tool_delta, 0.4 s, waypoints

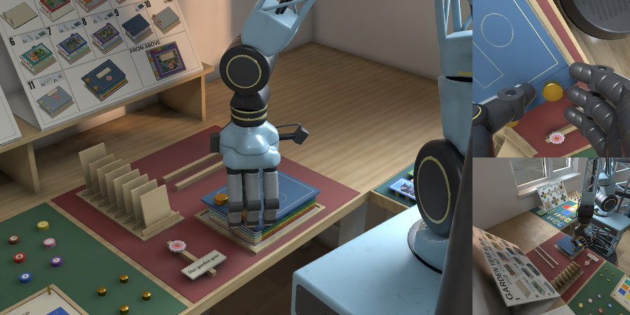R 20 676 984, 0 100 0, 14 0 -99, 36, tips 0 -31 175, 30 28 178, 0 29 178, -30 28 178. Camera 747, 0 50 86, 100 0 0

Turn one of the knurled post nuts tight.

R500500500500500431499t500500500i500499499m500500499r500500500
